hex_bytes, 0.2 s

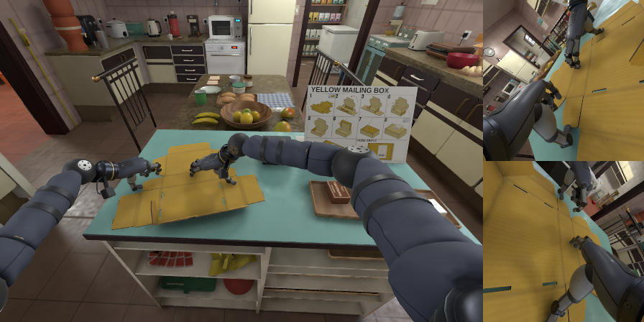R -108 540 536, 1 99 13, -96 -3 27, 96, tips 14 -37 105, 21 130 107, 4 130 108, -13 131 104, -30 124 84. L -334 521 519, 12 94 31, -69 31 -66, 39, tips 12 -9 113, 15 -82 113, 6 -44 74, -10 -40 66, -22 -39 60. Base. Head -19 40. Camera 536, 0 64 77, 100 0 0

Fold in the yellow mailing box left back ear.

80080080080080080000080080080080080080080080080080080080080080080080279175A800800800BD38157F97F1800800800800800800800800800800800800800800800800800
